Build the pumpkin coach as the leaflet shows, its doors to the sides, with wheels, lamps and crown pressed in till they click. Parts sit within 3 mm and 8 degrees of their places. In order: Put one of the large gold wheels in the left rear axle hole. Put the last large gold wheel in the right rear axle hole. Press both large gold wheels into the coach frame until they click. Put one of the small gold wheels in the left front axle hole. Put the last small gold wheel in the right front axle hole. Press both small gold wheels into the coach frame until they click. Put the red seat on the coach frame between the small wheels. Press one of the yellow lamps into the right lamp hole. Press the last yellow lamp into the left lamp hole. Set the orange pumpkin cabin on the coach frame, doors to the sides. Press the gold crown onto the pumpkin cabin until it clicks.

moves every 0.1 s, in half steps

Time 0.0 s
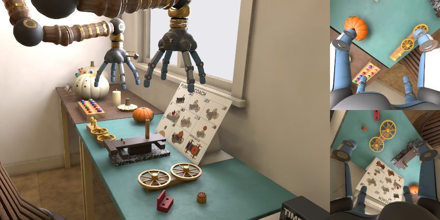C516 R512546493500600500459500591195t500390679i609500679m500609679r391500679e435483423 L440573607500600500541500409196t500610679i610500679m500390679r390500679e363510537

R496498501 L496498501
B501496500
B504487500
B509475500
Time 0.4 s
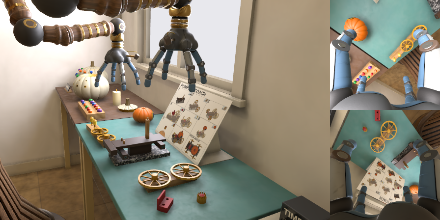C516 R514546491500600500459500591195t500390679i609500679m500609679r391500679e437483421 L442572605500600500541500409196t500610679i610500679m500390679r390500679e365510535

B512466500
B513462500
R503502495 L503500495 B512464500
B510470500
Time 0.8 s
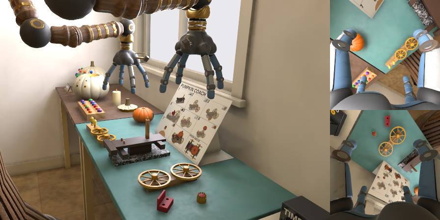C516 R528547477499600500459499591195t500390679i609500679m500609679r391500679e448483409 L456573591499600500541501409196t500610679i610500679m500390679r390500679e376510523

B507481500
hold
hold
hold
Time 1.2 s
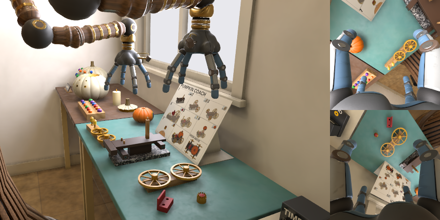C516 R528546477500600500459500591195t500390679i609500679m500609679r391500679e452483405 L456572590500600500541500409196t500610679i610500679m500390679r390500679e380510520

hold
hold
hold
hold
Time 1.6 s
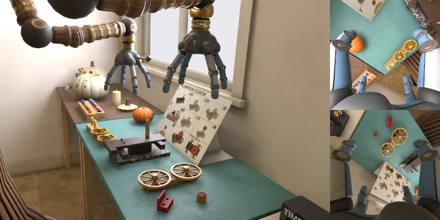C516 R529547475500600500459500591195t500390679i609500679m500609679r391500679e452483406 L457573589500600500541500409196t500610679i610500679m500390679r390500679e379510520

hold
hold
hold
R494498501500506500500t500503500i497500500m500497500r503500500 L501490506497504495500t500497500i496500500m500503500r504500500
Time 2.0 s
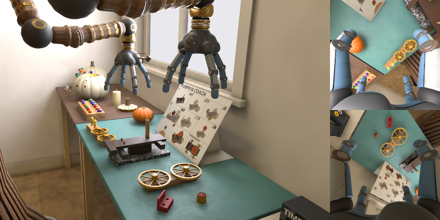C516 R528546476500600500460500592195t500391679i609500679m500609679r391500679e452483405 L457572590500600500540500409196t500610679i610500679m500390679r390500679e380510520

R491502498500512500500t500509500i491500500m500491500r509500500 L510480508494512489500t500491500i491500500m500509500r509500500
R487506495500522500500t500512500i488500500m500488500r512500500 L519468514490520482500t500488500i488500500m500512500r512500500
R480508494500534500500t500510500i489500500m500489500r511500500 L527456521486526474500t500490500i489500500m500511500r511500500
R474512495500542500500t500507500i489500500m500489500r511500500 L532446528483532467500t500493500i489500500m500511500r511500500
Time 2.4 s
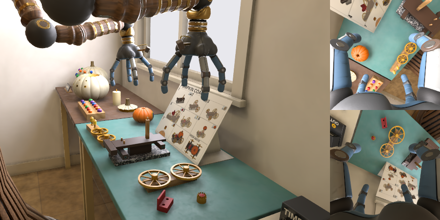C516 R526548475500600500476500597175t500403679i597500679m500597679r403500679e449487405 L462566592512599492527489404175t500597679i597500679m500403679r403500679e382510522

R473514496500548500500t500505500i489500500m500489500r511500500 L539436533484538461500t500495500i489500500m500511500r511500500
R473514496500552500500t500505500i489500500m500489500r511500500 L544428536484544454500t500495500i489500500m500511500r511500500
R470514494498552500500t500506500i489500500m500489500r511500500 L548424533485546448500t500494500i489500500m500511500r511500500
R470514492498550500500t500508500i489500500m500489500r511500500e474530503 L549420531491546445500t500492500i489500500m500511500r511500500
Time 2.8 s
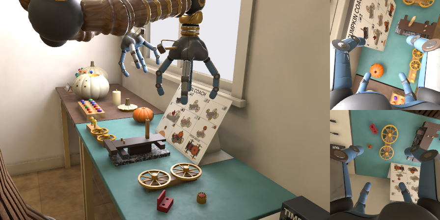C516 R520552473500600500519500598151t500411679i582500679m500582679r418500679e442496406 L475548599542586470483475405152t500589679i582500679m500418679r418500679e391509532

R470514492500550500500t500508500i489500500m500489500r511500500e476526501 L550418526494548444500t500492500i489500500m500511500r511500500
R472514492500550500500t500509500i489500500m500489500r511500500e482510492 L551416518499548445500t500491500i488500500m500512500r512500500
R472514494500550500500t500509500i489500500m500489500r511500500e484506491 L551416512505546444500t500491500i488500500m500512500r512500500
R472512494500550500500t500509500i488500500m500488500r512500500e483510495 L550414504511546447500t500491500i488500500m500512500r512500500
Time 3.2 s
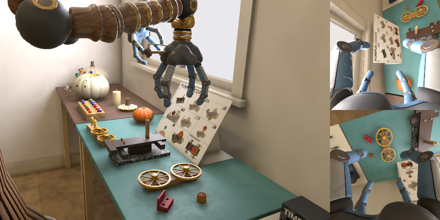C516 R514555471500600500556499583126t500423679i569500679m500569679r431500679e436500404 L487529602559566453442493419126t500578679i568500679m500432679r432500679e399507544

R470514494500550500500t500509500i488500500m500488500r512500500e484506491 L546412495516546450500t500491500i488500500m500512500r512500500e511512561
R470514494500550500500t500509500i488500500m500488500r512500500e483510495 L539412482521546453500t500491500i488500500m500512500r512500500e487538576
R470512494500548502500t500511500i487500500m500487500r513500500e478522504 L531418471524544458500t500489500i488500500m500512500r512500500e481538577
R472512494500550502500t500512500i487500500m500487500r513500500e481512498 L520428461526542468500t500488500i487500500m500513500r513500500e483530573
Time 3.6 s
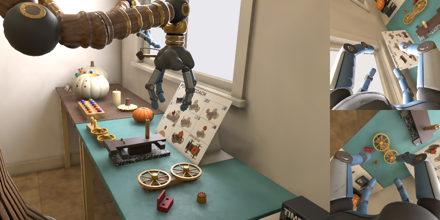C516 R508559470500600500583500556099t500435679i554500679m500554679r446500679e430503403 L496509597559557443421528446099t500565679i553500679m500446679r447500679e399512559

R472512494500550500500t500512500i487500500m500487500r513500500e483508495 L513438456525538474500t500488500i487500500m500513500r513500500e486522570
R472514492498550500500t500513500i487500500m500487500r513500500e476520503 L505448456525534481500t500487500i487500500m500513500r513500500e488518568
R472514492500550500500t500513499i487500499m500487499r513500499e476520503 L499456455521530485500t500487500i487500500m500513500r513500500e490514568
R472514494500550500500t500513499i487500499m500487499r513500499e480508494 L495462458520528490500t500487500i487500500m500513500r513500500e492508567
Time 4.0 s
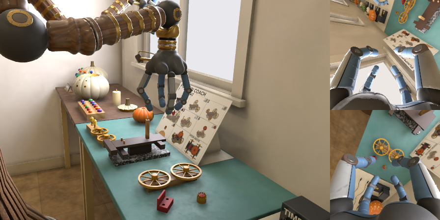C516 R503562468500600500598500519066t500452679i538500679m500538679r462500679e424507402 L497499587551561440415547475067t500548679i538500679m500462679r462500679e396516574

R470514494500552500500t500513500i487500500m500487500r513500500e478512501 L492466461521526492500t500487500i487500500m500513500r513500500e496502568
R470514494500552500500t500511500i494500500m500494500r506500500e479510496 L488470462519524494500t500487499i492500499m500508499r508500499e498498568
R470514494500550500500t500512500i495500500m500495500r505500500e482506493 L486474460519524494500t500487499i493500499m500507499r507500499e500494567
R476510495500540500500t500512500i497500500m500497500r503500500e490498492 L483474459520524496500t500487500e502488569
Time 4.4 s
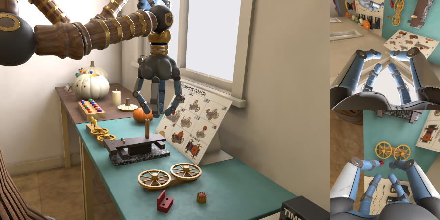C516 R497566466501600500598499481042t500467679i529500679m500529679r471500679e418509400 L495492578543569442415553500039t500532679i527500679m500473679r473500679e395516588

R483506497500528500500t500502498i492500497m500492497r508500497e500490488 L479474457520524498500t500498499i494500498m500506498r506500498e504482571
R491502498500514500500t500501500i498500500m500498500r502500500e506488491 L475476456522526497500t500499500i499500500m500501500r501500500e507476574
R496500499t500501500i499500500m500499500r501500500 L472478455522526497500t500499500e512468575
Rt500508498i492500497m500492497r508500497 L465478452524526499500t500492498i493500497m500507497r507500497e514462575
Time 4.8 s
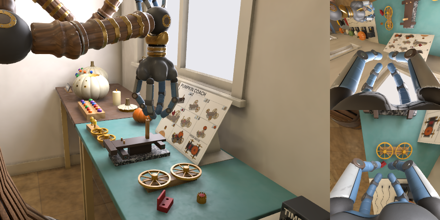C516 R496567466501600500596499472034t500471678i525500678m500525678r475500678e417508398 L490488568534579448418552525033t500528679i524500678m500475678r476500678e396512604

Rt500501500i501500500m500501500r499500500 L459478449529528500500t500499500i500500501m500500501r500500501e520452576
Rt500499500i500500499m500500499r500500499 L448482446533530499500t500499500i499500500m500501500r501500500e522442577
Rt500497502i505500502m500505502r495500502 L436484440534532497500t500502502i504500502m500497502r496500502e526432574
Rt500501500i499500500m500499500r501500500 L421492433540536494500t500499500i498500499m500502499r502500499e527426570
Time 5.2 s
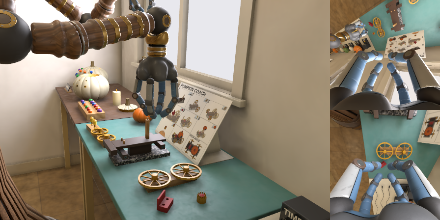C516 R496567466500600500596500472033t500472678i524500677m500524677r476500677e417508398 L480485558526589462427544552029t500526678i523500678m500477678r477500678e401500620

Rt500507497i491500496m500491496r509500496 L406504430545540491500t500499501i502500501m500498501r498500501e531420561
Rt500513494i482500491m500482491r518500491 L398526431544544485500t500499500e519444541
Rt500499501i505500502m500505502r495500502 L399550437540550477500e501484516
Ri510500505m500510505r490500505 L425574442525556472500i501500500m500499500r499500500e470526514
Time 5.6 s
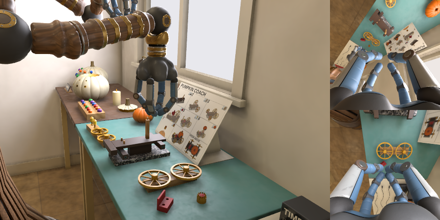C516 R496567466500600500596500472021t500478676i518500675m500518675r482500675e417508398 L457493542531594485461527588030t500525679i524500679m500476679r476500679e404489629

Rt500493504 L461596449506560470500e432558524
Ri505500502m500505502r495500502 L499604457490562473500e403576533
L529602461479562478500e394578528
L548598464471558479500e399570515
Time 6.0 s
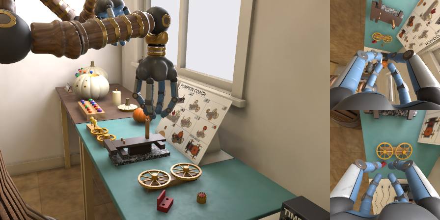C516 R496566466501600500596499472033t500473679i526500679m500526679r474500679e417508398 L459516532536585462510537592030t500525679i525500679m500475679r475500679e386503635

L556592464469552478500e415556505
L549574471471540479500e442540498
L535550482478528484500e464528493
L521526492486514491500e482516493
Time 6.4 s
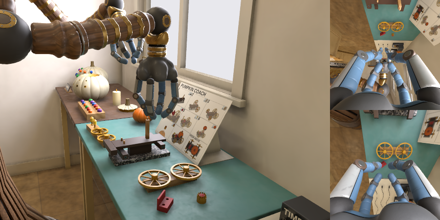C516 R496567466500600500596500472033t500473679i526500679m500526679r474500679e417508398 L469530525531572438540549577030t500525679i525500679m500475679r475500679e373512635

L508508498
L500500502498500498500
hold
hold
hold
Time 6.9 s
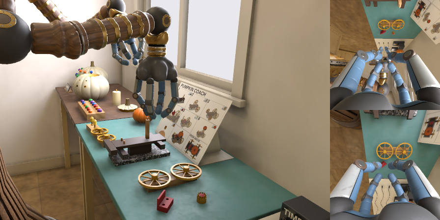C516 R496567466500600500596500472033t500473679i526500679m500526679r474500679e417508398 L469531525532570437541550576030t500525679i525500679m500475679r475500679e372513635

R496498501
R494496501 L494498501
hold
L496498501
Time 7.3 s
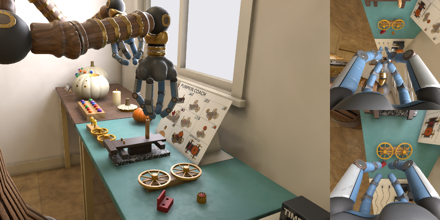C516 R495566466501600500596499472033t500473679i526500679m500526679r474500679e417508398 L469531525532570437541550576030t500525679i525500679m500475679r475500679e372513635

hold
R498498500
hold
R496504501 L496504501
R496516501e505516503 L496516501e504516499
R496526501e507530503 L496528501e506530501
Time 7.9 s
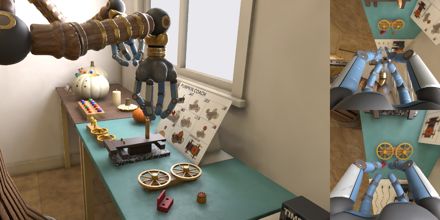C516 R495568466500600500596500472033t500473679i526500679m500526679r474500679e417509398 L469533525532570437541550576030t500525679i525500679m500475679r475500679e372515635

R498536500e507540503 L496536501e506538501
R498544500e505542503 L498542502e502542498
R496552501e503544505 L496552503e497546496
R496546501500502500500e503544505 L496548501e500542498
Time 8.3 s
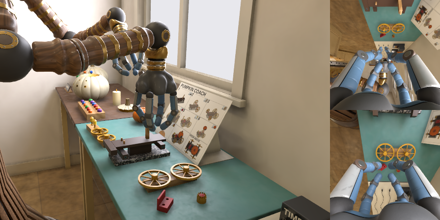C516 R495579466500600500596500472033t500473679i526500679m500526679r474500679e416519398 L469543525532570437541550576030t500525679i525500679m500475679r475500679e371525634

R496538501e505540503 L496540501e504538499
R498536500e507538503 L496538501e504538499
R498538500e505540503 L496538501e504538499
R496536503e505540503 L496536501e504538499
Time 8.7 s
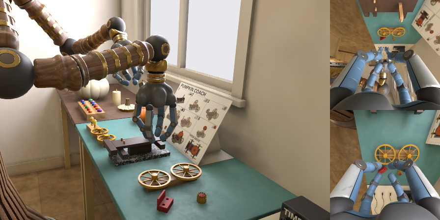C516 R495587466500600500596500471033t500473679i526500679m500526679r474500679e416528398 L469551525532570437541550576030t500525679i525500679m500475679r475500679e371534634

R496536501e505540503 L496536501e504538499
R498538500e505540503 L496540501e504538499
R498536500e507538503 L496538501e506538499
R496536501e506538501 L498536502e506538499
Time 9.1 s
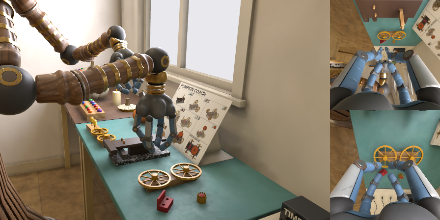C516 R495597466500600500596500471033t500473679i526500679m500526679r474500679e416537398 L469561525532570437541550576030t500525679i525500679m500475679r475500679e371542634

R496538501e505540503 L498538500e504538499
R498538500e505540503 L496538501e504538499
R498538500e505540503 L496538501e504538499
R496538501e505540503 L496538503e504538499
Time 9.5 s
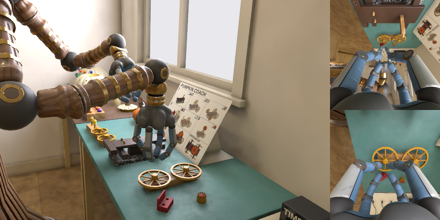C516 R495604466500600500596500471033t500473679i526500679m500526679r474500679e416546398 L469569525532570437541550576030t500525679i525500679m500475679r475500679e371551634

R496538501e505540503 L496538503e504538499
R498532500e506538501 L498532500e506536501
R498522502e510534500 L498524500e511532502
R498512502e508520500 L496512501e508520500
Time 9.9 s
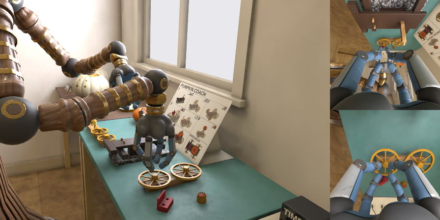C516 R495613466500600500596500471033t500473679i526500679m500526679r474500679e417554398 L469577525532570437541550576030t500525679i525500679m500475679r475500679e372560635

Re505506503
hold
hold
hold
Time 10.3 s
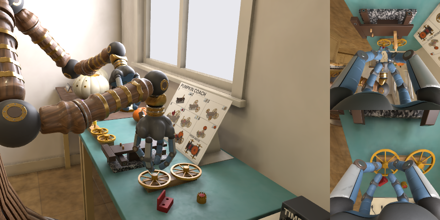C516 R495614466500600500596500471033t500473679i526500679m500526679r474500679e417555398 L469578525532570437541550576030t500525679i525500679m500475679r475500679e372560635

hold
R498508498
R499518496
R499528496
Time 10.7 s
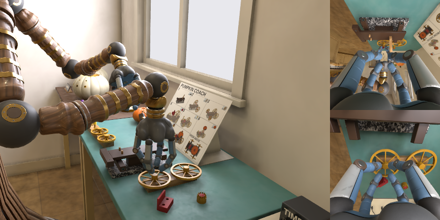C516 R496616465500600500596500471033t500473679i526500679m500526679r474500679e416555398 L469578525532570437541550576030t500525679i525500679m500475679r475500679e372560635

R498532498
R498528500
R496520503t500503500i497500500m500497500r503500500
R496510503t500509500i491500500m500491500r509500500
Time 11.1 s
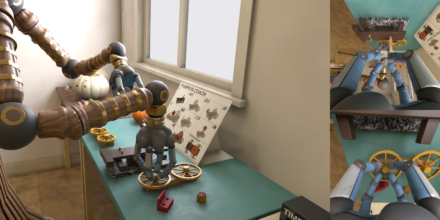C516 R496622465500600500596500471032t500474679i526500679m500526679r474500679e415557399 L469578525532570437541550576030t500525679i525500679m500475679r475500679e372560635

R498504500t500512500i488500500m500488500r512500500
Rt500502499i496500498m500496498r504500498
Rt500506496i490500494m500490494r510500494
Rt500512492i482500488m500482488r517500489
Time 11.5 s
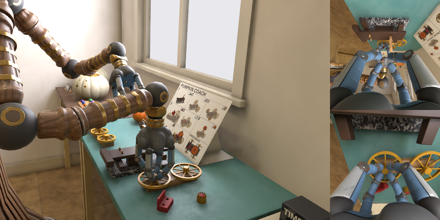C516 R496623465500600500596500471018t500481678i519500678m500519678r481500678e415557399 L469578525532570437541550576030t500525679i525500679m500475679r475500679e372560635

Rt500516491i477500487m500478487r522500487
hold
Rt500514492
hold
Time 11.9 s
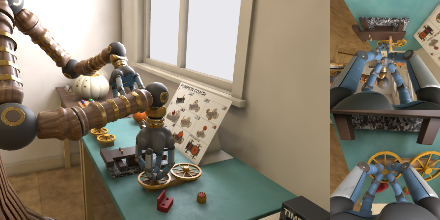C516 R496623465500600500596500471016t500482678i518500678m500518678r483500678e415557399 L469578525532570437541550576030t500525679i525500679m500475679r475500679e372560635

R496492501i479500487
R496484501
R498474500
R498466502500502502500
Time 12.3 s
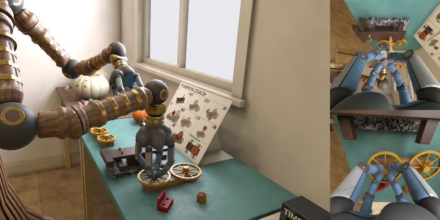C516 R496620465500600500596500471016t500482678i518500678m500518678r483500678e415557399 L469578525532570437541550576030t500525679i525500679m500475679r475500679e372560635

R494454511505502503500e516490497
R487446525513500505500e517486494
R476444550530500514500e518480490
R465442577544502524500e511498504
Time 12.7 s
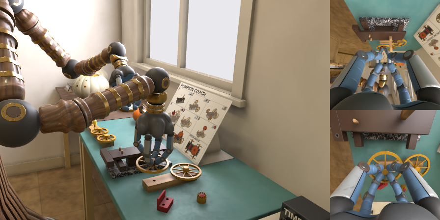C516 R493609472494599512595509471016t500482678i518500678m500518678r483500678e417554397 L469578525532570437541550576030t500525679i525500679m500475679r475500679e372560635

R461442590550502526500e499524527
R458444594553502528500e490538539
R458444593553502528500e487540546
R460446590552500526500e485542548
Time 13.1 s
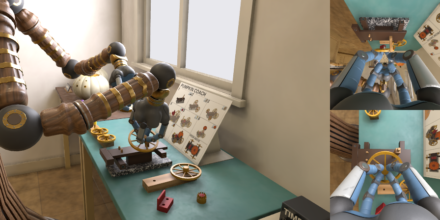C516 R484596492476585547590537478016t500482678i518500678m499518678r482500678e415560404 L469578525532570437541550576030t500525679i525500679m500475679r475500679e372560635

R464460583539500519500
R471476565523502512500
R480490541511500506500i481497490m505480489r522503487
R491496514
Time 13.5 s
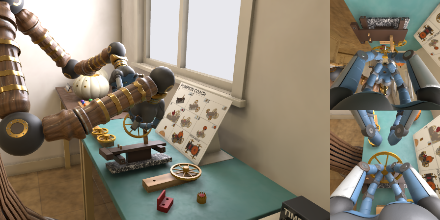C516 R478590506469572562586550486016t500482678i516501677m497517677r481498678e413566411 L469578525532570437541550576030t500525679i525500679m500475679r475500679e372561635

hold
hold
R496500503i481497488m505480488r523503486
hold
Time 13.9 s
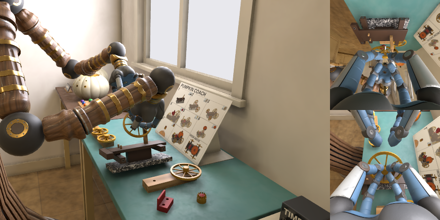C516 R478590506469571563586550486016t500482678i517501678m498518678r482499678e413567411 L469578525532570437541550576030t500525679i525500679m500475679r475500679e372561635

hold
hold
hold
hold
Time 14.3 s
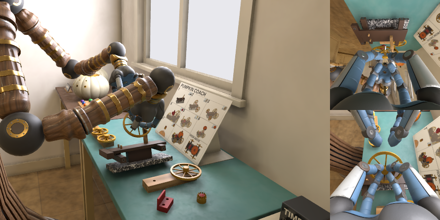C516 R478590506469571563586550486016t500482678i517500678m499518678r482499678e413567411 L469578525532570437541550576030t500525679i525500679m500475679r475500679e372561635

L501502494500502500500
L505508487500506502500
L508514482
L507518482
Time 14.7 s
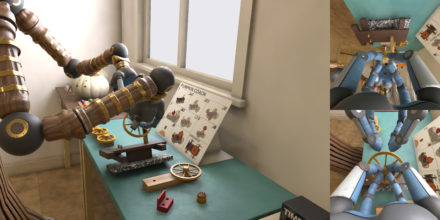C516 R478590506469571563586550486016t500482678i517500678m499518678r482499678e413567411 L471580522529571436542550575030t500525679i525500679m500475679r475500679e375560633

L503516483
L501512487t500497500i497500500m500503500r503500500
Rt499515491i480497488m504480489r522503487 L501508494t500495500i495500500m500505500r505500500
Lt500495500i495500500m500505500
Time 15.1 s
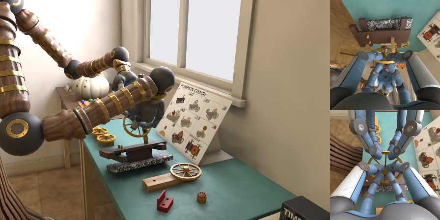C516 R478590506469571563586550487016t500482678i517500678m500518678r482500678e413567411 L472583519529571436542551575025t500522679i523500679m500477679r477500679e376561631

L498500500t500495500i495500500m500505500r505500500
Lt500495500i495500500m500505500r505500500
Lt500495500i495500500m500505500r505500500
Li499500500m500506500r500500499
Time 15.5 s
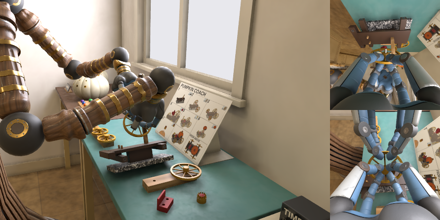C516 R478590506469571563586550487016t500482678i518499678m501518678r483501678e413567411 L472583519529571436542550575016t500517679i518500680m500482679r482500680e376561631

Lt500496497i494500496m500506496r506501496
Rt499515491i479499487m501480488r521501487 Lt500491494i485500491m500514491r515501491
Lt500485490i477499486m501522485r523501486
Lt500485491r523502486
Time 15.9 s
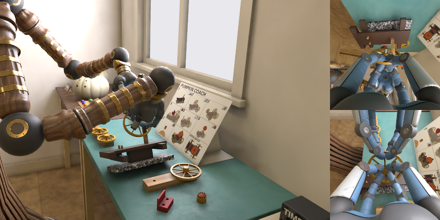C516 R478590506469571563586550487015t500482678i518499678m502517678r483501678e413567411 L472583519529571436542550575009t500514678i513502677m498486678r485498677e376561631

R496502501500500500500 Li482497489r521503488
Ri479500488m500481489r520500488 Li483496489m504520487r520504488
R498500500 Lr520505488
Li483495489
